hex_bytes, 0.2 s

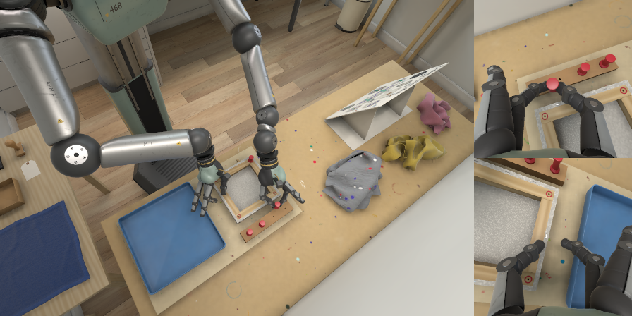R -20 865 286, 26 83 -49, -63 -24 -74, 26, tips 0 -23 145, 23 103 129, 0 21 147, -23 103 129. L 186 846 255, 25 72 -65, -97 14 -21, 6, tips 0 13 144, 23 -86 142, 0 -11 145, -23 -86 142. Camera 1751, 5 89 45, 100 -5 0

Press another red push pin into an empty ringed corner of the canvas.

8017FB7FE800800800CB080080080080080080080080080080080080075779976E77A819897FFF800800800800800800800800800800800800
